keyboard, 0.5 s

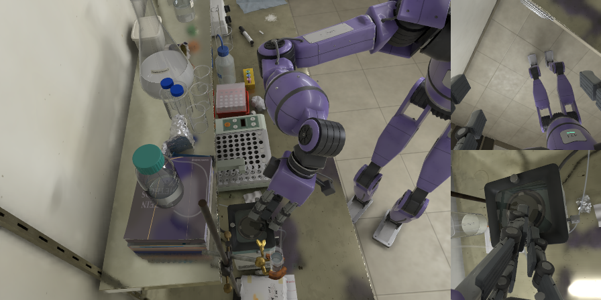R 19 718 307, -44 86 -26, 28 40 87, 6. L 398 484 295, 0 100 0, -74 0 67, 128. Camera 1787, -9 82 57, 99 11 0

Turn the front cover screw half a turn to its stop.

R> d3 w2 k1 e17 l1 z10
